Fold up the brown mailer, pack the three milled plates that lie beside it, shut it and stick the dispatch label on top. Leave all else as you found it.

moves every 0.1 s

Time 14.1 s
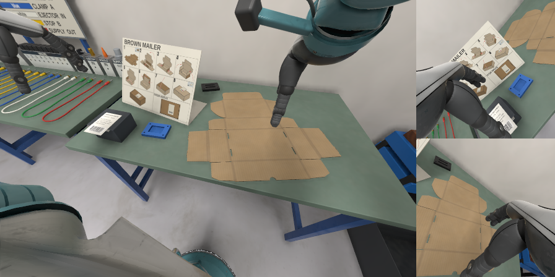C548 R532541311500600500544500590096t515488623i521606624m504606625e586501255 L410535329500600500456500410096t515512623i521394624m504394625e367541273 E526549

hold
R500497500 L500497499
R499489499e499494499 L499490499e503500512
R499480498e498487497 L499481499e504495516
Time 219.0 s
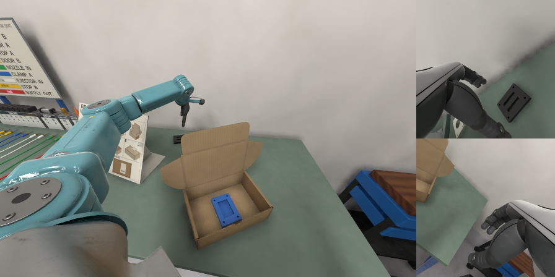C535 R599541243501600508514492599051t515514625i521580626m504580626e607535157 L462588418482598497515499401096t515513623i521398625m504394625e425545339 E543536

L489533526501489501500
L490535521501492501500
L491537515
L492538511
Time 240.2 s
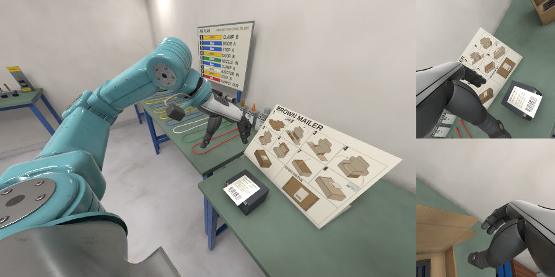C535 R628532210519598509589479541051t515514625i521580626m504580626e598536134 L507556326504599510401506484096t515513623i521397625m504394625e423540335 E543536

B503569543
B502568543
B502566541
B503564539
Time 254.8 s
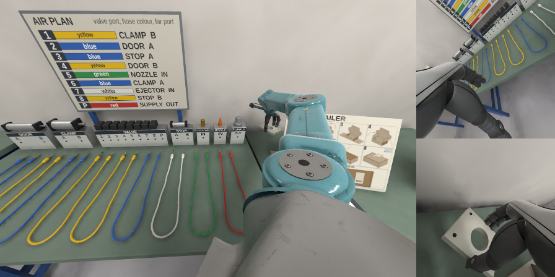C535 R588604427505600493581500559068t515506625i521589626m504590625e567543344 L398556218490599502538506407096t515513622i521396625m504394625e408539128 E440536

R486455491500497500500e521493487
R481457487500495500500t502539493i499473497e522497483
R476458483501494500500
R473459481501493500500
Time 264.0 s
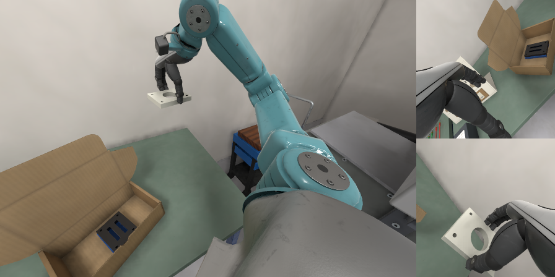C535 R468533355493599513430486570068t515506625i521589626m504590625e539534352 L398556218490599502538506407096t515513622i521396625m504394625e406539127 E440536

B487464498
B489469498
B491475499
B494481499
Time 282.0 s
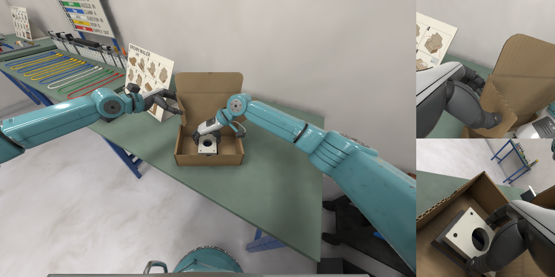C548 R495614346499600509400499501069t515504624i521588625m504588625e572567297 L469578360585553501501501400046t514483625i521423625m504422625e381552280 E500549

hold
L501501501
hold
hold
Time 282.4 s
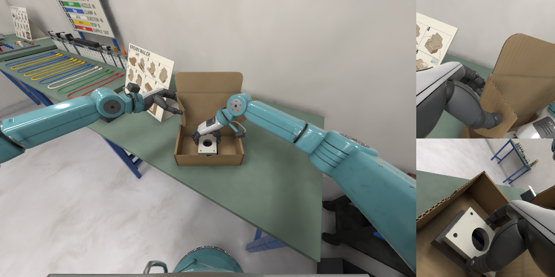C548 R495614346499600509400499501069t515504624i521588625m504588625e572567297 L469578360585553501501501400046t515483624i521423625m504422625e381552280 E500549

hold
L508501502t501495500i500505500m500504500
L516501502
L516501503t501500500i500505500m500504500
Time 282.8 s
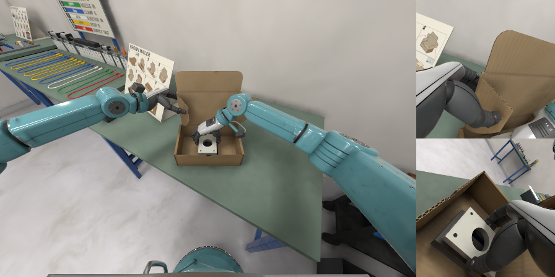C548 R495614346499600509400499501069t515504624i521588625m504588625e572567297 L474578360585553501500501400039t515480624i521427625m504426625e383553282 E500549

L511501504i500504500m500504500
L508501505i500504500m500504500
Rt503535495i500479498 L507501505i500504500m500504500
L505501505t501500500i500504500m500504500
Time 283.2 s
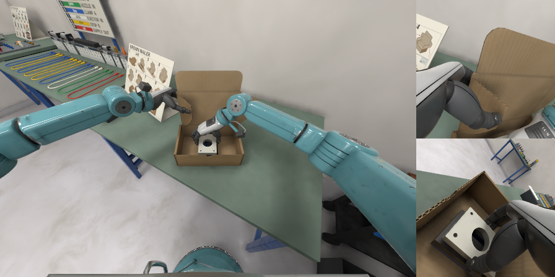C548 R495614346499600509400499501069t515504624i521588625m504588625e572567297 L477578361585553501501501400037t514483624i521431625m504430625e385553284 E500549

L504501505i500504500m500504500
L504501505i500505500m500504500
Rt502534496 L504501505i500505500m500504500
Rt502533497i499480499m500490500 L503501505i500505500m500504500
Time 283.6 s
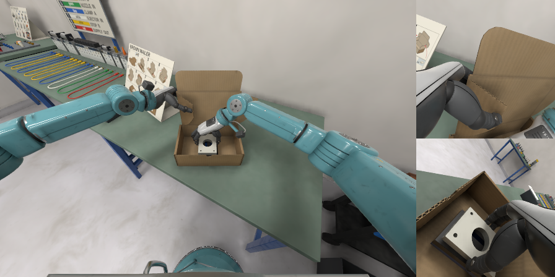C548 R495614346499600509400499501069t514504624i521588625m504588624e572567297 L478578363585553501501501400033t514484624i521437625m504436625e387553286 E500549

L502501504i500505500m500504500
Rt502532497i500481499 L502501503i500505500m500504500
Rt503533496i500480499 Li500500499m500504501
Rt503536495i500478498m501489499 L501501502i500499500m500504501
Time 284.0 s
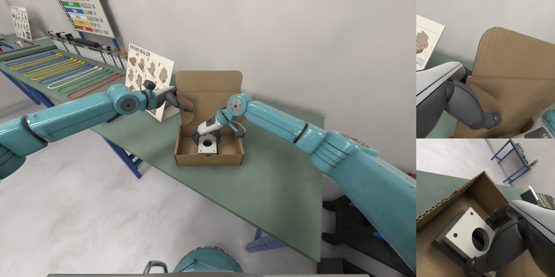C548 R495614346499600509400499501069t514504624i521588625m504588625e572567297 L479578363585553501501501400029t514484624i521440625m504440626e388553286 E500549

Lm500505500
Lt501490499i500504499m500502498
Lt502475495i499513495m500506496
Lt504463488i499521490m501510494
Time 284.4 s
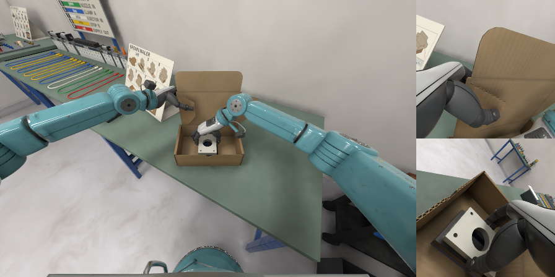C548 R495614346499600509400499501069t514504624i521588625m504588625e572567297 L479578363585553501501501400010t515470623i521446623m504444624e388554286 E500549

Lt503467487i499521490m501512494
Lt502478491i498518492m501512495
Rt503534496i500479499 Lt501486496i498513495m500509497
L499501501
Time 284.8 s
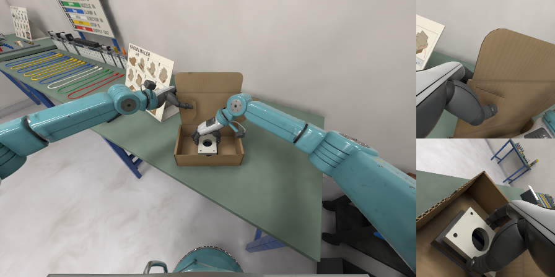C548 R495614346499600509400499501069t514504624i521588625m504588625e572567297 L479578364585553501501501400005t515468623i520448623m505448623e388554286 E500549

hold
Lt502480493i500516494m500511496
Rt503535495 L499502501
Lt502478492i500517493m501511495
L499503501t503473490i500518491m501512494
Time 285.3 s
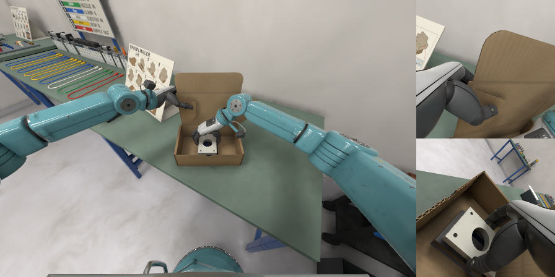C548 R495614346499600509400499501069t514504624i521588625m504588625e572567297 L479578364585553501501501400005t515469623i520450624m504449624e388554286 E500549

Lt503469487i499520489m501513493
Lt502472489i498516491m501511494
Lt503469487i497518490m503512494
Rt502533496i499479499m500490499 Lt501483495i499510496m501506497
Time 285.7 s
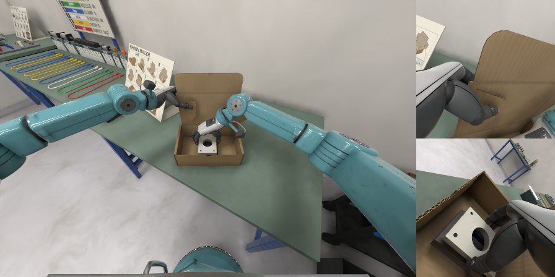C548 R495614346499600509400499501069t514504624i521588625m504589625e572567297 L479578364585553501501501400004t515469623i521451624m504450625e388554286 E500549

Lt500501500i501500500m499501500
L500503500i500499500m500499500
Lt500501500i500498500m499498500
L501502501t500501499m500498499
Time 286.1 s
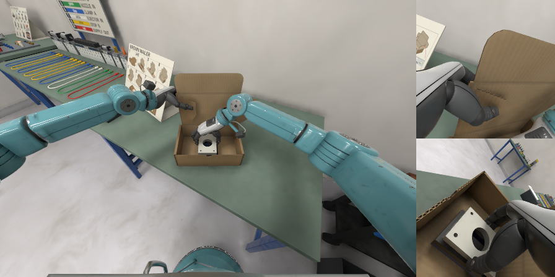C548 R495614346499600509400499501069t514504624i521588625m504589625e572567297 L479578363585553501501501400009t515472624i522449624m502448625e388554286 E500549

Lt500502499i500498499m500498499
Lt500507500i500486500m500486500
Lt500513501i501480500m500479500
Lt500519500i500472499m501480500
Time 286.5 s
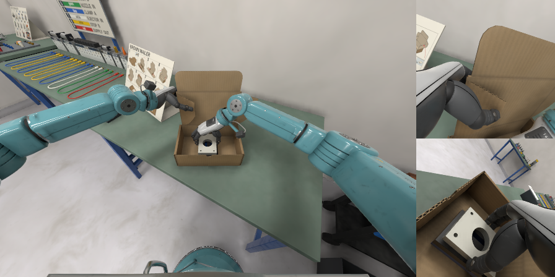C548 R495614346499600509400499501069t514504624i521588625m504589625e572567297 L479578363585553501501501400030t515480624i522436624m502435625e388554286 E500549

Lt500522499i499480500m502482500
Lt500518499i499490501m502490501
Lt501511499
L500501501t502504500i500501501
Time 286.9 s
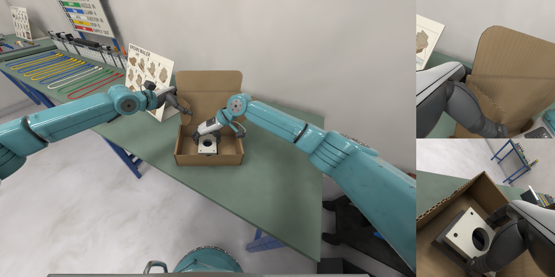C548 R495614346499600509400499501069t514505624i521588625m504589625e572567297 L479578363585553501501501400071t515503623i521417625m504418625e388554286 E500549

L500501500t501499501
L499501499t500496501
L497501499t499494501
L495501499t499493501
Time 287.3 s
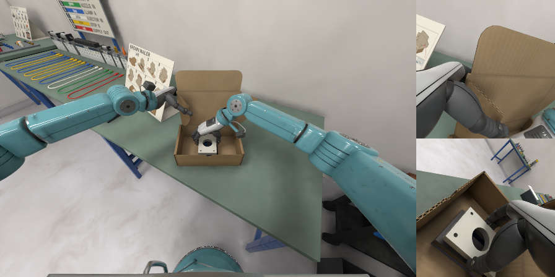C548 R495614346499600509400499501069t514505624i521588625m504589625e572567297 L478578363585553501501501400069t516501624i521418625m504418626e387554286 E500549

L493501499t499493501
L490501499t499493500
L486502500t499493500
L483502500
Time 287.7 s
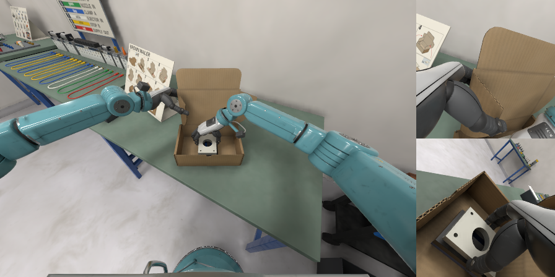C548 R495614346499600509400499501069t514505624i521588625m504589625e572567297 L474578362585553501501501400063t516495624i521418625m504418626e384553283 E500549

R501511500 L482501501t498495500e491495492
R501509500 L480501500t498489500i500507499m500503499e490495491
R501506500 L474501500t499476498i499516498m500508498
R501503500 L469502500t500462494i499525496m500513497
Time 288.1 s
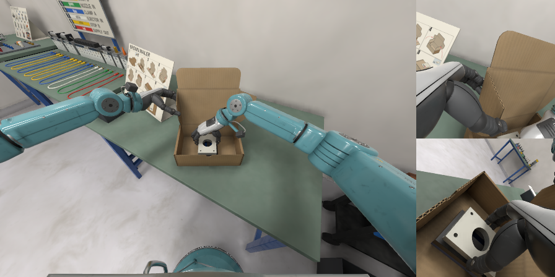C548 R495614346499600509400499501069t514505624i521588625m504589625e572567297 L466578361585553501501500400065t517496624i521416625m504418625e380552279 E500549

R501500500 L465501500t501456492i499528495m500514497
R501499500t503534496i500478498m500489499 L474500498t502473493m500509499
L488500499t498526504i501481503m500490502
Rt503535495i500477498m500488499 L497499500t497538505i501473504m500487503
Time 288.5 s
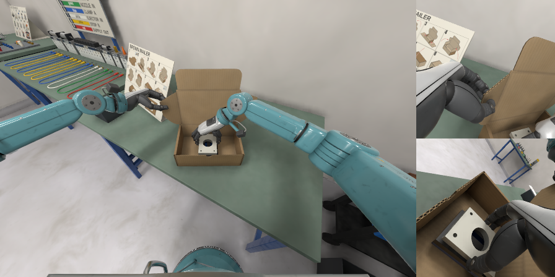C548 R495613346500600509400500500069t515505624i521588625m504589625e572567297 L456578360585553501501501400016t517464621i521436623m504429624e376553274 E500549

hold
Lt500509500i500494500
Lt500497500
Li500503500
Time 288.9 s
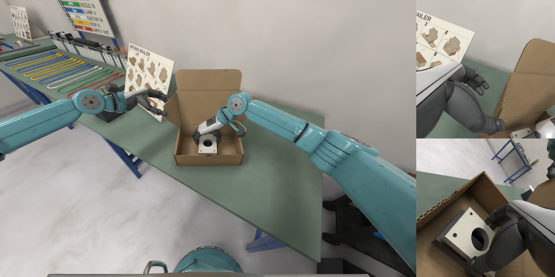C548 R495613346500600509400500500069t515505624i521588625m504589625e572567297 L456578360585553501501501400061t515493624i521416625m504418626e376553274 E500549

Lt500495500
L501500499
Lt500497500
Rt502534496i499478499 L500500500
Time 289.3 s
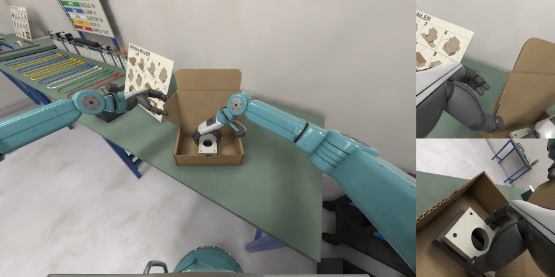C548 R495613346500600509400500500069t515505624i521588625m504589625e572567297 L456578360585553501501501400056t515489624i521418625m504418626e376553274 E500549

hold
hold
Rt501527498i500483499m501491499
Rt500509500i500494500m500497500 Lt501499500
Rt500499500i500501500m500501500
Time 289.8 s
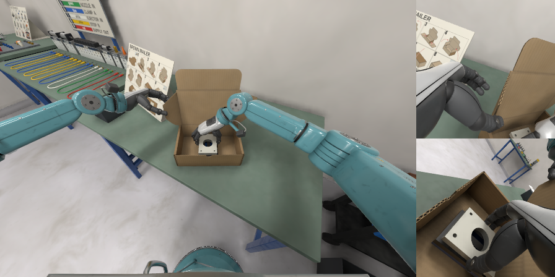C548 R495613346500600509400500500070t514503624i521589626m504589625e572567297 L456578360585553501501501400055t515488624i521418625m504418626e376553274 E500549

Rt500499500
Rt500499500i500502500m500502500
Rt500499500i500502500m500502500
Rt500494500i500506500m500505500
Rt501495500
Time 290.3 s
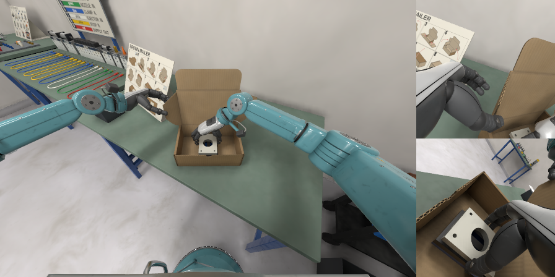C548 R495613346500600509400500500078t514500624i521593626m504593625e572567297 L456578360585553501501501400055t516488624i521418625m504418626e376553274 E500549

Rt501498500i500502500
hold
Lt499500501
Rt500501500
R500497499 L500500497500500501500t499500500
R502481498e506489503 L499497481500502507500
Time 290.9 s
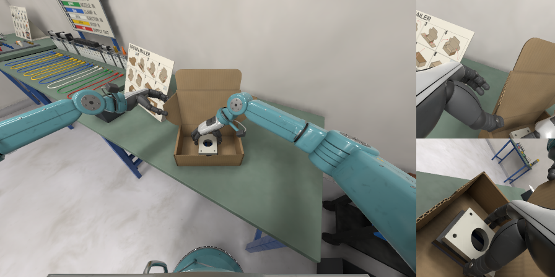C548 R495613345500600509400500500082t515498624i521595626m504595625e572566297 L456578359585553501501501400056t515489625i521418625m504418626e376552273 E500549

R504463496e510481505 L498494464501505514500
R506454494500501500500e511478505 L497492455501506517500
R510455493498502500500 L498493454500506518500
R521464492495507501500 L502495459500507518500
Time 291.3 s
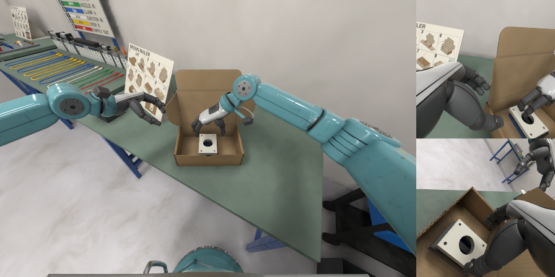C548 R498596343500600508400500502081t515498624i521595626m504595625e577558299 L454576342570571496494501400056t515488625i521418625m504418626e370545266 E500549

R532473490493512502500 L508497464501507518500
R539482489491515503500 L516500473502507517500
R541488488490516503500 L524503483502507517500
R542491489490516503500 L531507492503506517500e523493535
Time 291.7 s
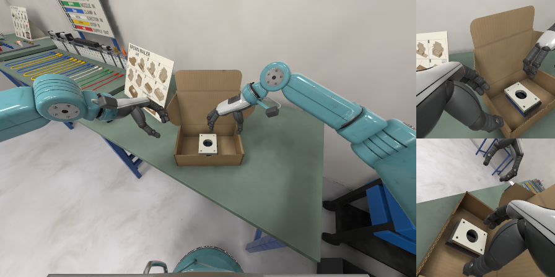C548 R513587338497600497403498522081t515498624i521595626m504595625e592556293 L459576330550586493484501401056t515488625i521418625m504418626e371542269 E500549

R542490490490516503500 L536509498503506518500
R541490489490516503500e534493476 L539509500504507518500
R539491490491516504500 L540511502504507517500
R535492495491516505500 L541513507504506516500
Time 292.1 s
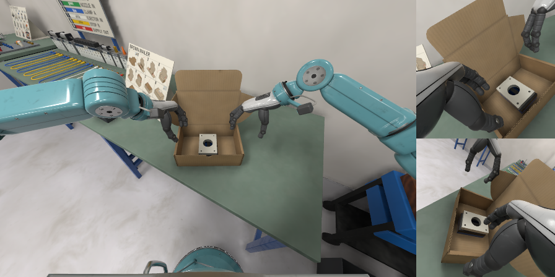C548 R530583333489598485411497545081t515498624i521595626m504595625e607554283 L474581330525597494474501403056t515488625i521418625m504418626e386539286 E500549

R530493499491516506500 L542516513504505516500
R525495503492516507500 L540519521504504514500
R522496506494516508500 L536523527503503510500e548502523
R518496509494516509500 L528528525503502507500
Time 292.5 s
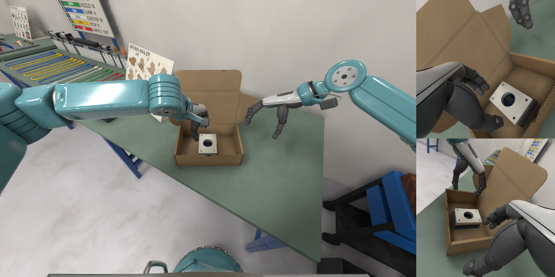C548 R541580334475594478425495566081t515498624i521595626m504595625e614554274 L490589338505600498468500405056t515488625i521418625m504418626e408539300 E500549

R515496511495515510500 L520530520503502505500
R513497512495515510500 L510533512501501503500
R512498513495515510500 L504534505
R511498513495515511500 L500533501
